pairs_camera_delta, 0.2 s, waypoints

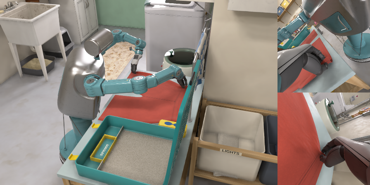R 324 -37 1909, 36 82 44, 32 -55 77, 0, tips 17 46 118, 21 61 123, 4 62 122. L -31 -165 2116, 2 85 52, 32 -50 80, 1, tips 17 -44 118, 21 -59 122, 4 -62 122. Base. Camera 1893, -4 -82 -57

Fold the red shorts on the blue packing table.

R: position x=-1 y=+6 z=-2 rotation rx=-0.4 ry=+0.0 rz=+0.7 grip=+5 thumb thumb_x=-1 thumb_y=-6 thumb_z=+3 index index_x=+0 index_y=-3 index_z=+1 middle middle_x=+0 middle_y=-1 middle_z=+2 | L: position x=-1 y=+5 z=-2 rotation rx=-0.3 ry=-0.1 rz=+0.2 grip=-1 thumb thumb_x=-1 thumb_y=+0 thumb_z=+2 index index_x=+0 index_y=+5 index_z=+0 middle middle_x=+0 middle_y=+0 middle_z=+1 | base forward=+0 left=+0 turn_left=+0.0
